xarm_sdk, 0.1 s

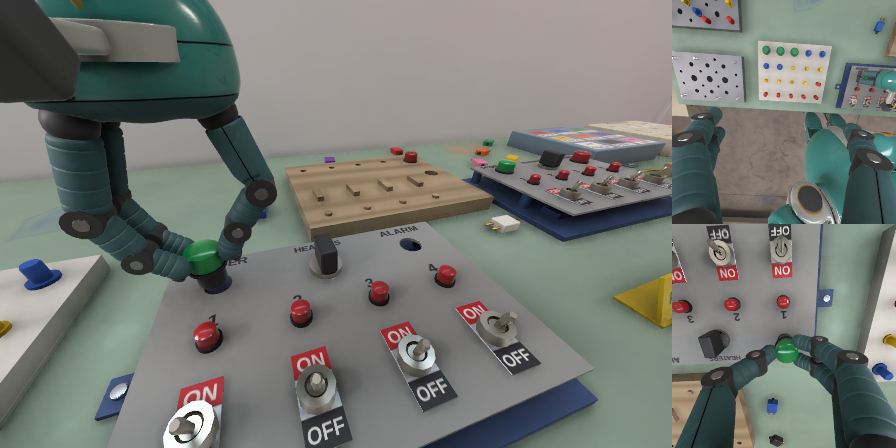R 352 22 75, 1 0 -100, 0 100 0, 15, tips 0 -15 145, 12 16 146, -12 17 146. L 306 315 391, 0 0 -100, 0 -100 0, 126, tips 0 75 145, 12 -74 147, -12 -74 147. Base. Head -18 33. Camera 193 -27 183, 80 -26 -55, -30 -95 0
right.set_servo_cartesian([351.8, 21.6, 74.9, 179.9, 0.5, 179.7])
right.set_gripper_position(101)
right.move_thumb(0.0, -15.4, 145.2)
right.move_index(11.5, 16.4, 145.9)
right.move_middle(-11.5, 17.1, 146.2)
left.set_servo_cartesian([306.0, 314.9, 391.0, -179.9, -0.2, -0.1])
left.set_gripper_position(850)
left.move_thumb(0.0, 75.1, 145.4)
left.move_index(11.5, -74.1, 146.5)
left.move_middle(-11.5, -74.1, 146.5)
base.move(0.0, 0.0, 0.0)
head.move(-17.7, 33.0)

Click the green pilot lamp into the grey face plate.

right.set_servo_cartesian([352.9, 20.7, 72.9, 179.6, -0.4, 179.7])
right.set_gripper_position(2)
right.move_thumb(0.0, 0.7, 138.2)
right.move_index(11.5, 4.3, 141.0)
right.move_middle(-11.5, 4.0, 141.2)
left.set_servo_cartesian([306.1, 314.9, 391.0, -179.9, -0.2, -0.1])
base.move(-0.1, 0.0, 0.0)
head.move(-17.7, 32.9)
